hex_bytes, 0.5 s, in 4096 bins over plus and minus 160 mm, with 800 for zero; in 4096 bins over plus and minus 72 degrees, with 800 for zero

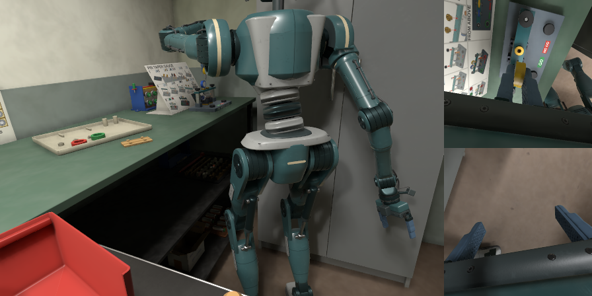R 662 687 856, 26 94 -23, 23 -29 -93, 110. L -93 73 1447, 0 100 0, 91 0 -42, 13. Base. Camera 1181, -2 34 94, 100 5 0

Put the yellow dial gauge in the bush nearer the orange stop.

80080080080080080000085E81F94F7FB7F77F5EF4800800800
